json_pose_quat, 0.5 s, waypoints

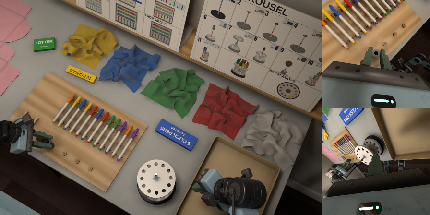R 625 -159 169, -10 51 -86, -11 -86 -50, 0. L 460 338 58, 42 -44 -79, -73 -69 0, 21. Base. Camera 406 -198 1163, 33 26 -91, 62 -79 0
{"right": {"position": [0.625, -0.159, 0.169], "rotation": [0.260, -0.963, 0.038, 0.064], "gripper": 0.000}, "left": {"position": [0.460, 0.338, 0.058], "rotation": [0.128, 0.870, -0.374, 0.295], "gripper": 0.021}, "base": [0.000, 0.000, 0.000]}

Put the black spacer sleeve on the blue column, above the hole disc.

{"right": {"position": [0.626, -0.159, 0.169]}, "left": {"position": [0.510, 0.185, 0.144], "gripper": 0.011}}
